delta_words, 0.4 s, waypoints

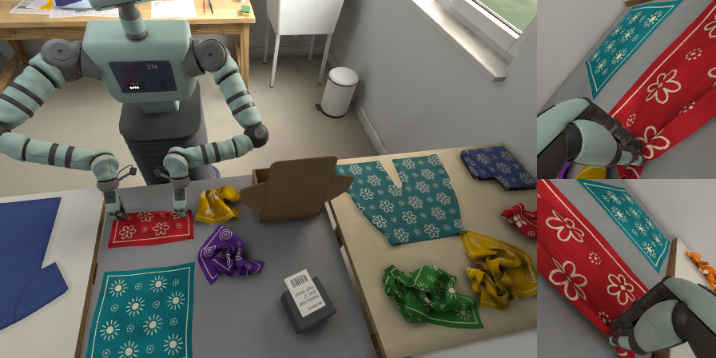R -457 910 487, 0 100 0, 16 0 -99, 0, tips 13 32 105, 18 41 105, 4 39 106. L -251 909 504, 0 100 0, -16 0 99, 0, tips 12 -34 106, 18 -44 106, 4 -43 106. Base. Camera 1704, 5 80 59, 100 -6 0

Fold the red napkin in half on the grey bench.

R down 1 tipaway 0 open 26t500488499i499518501m500522501 L down 3 tipaway 0 open 30t501519499i499482499m500483499 B500500500
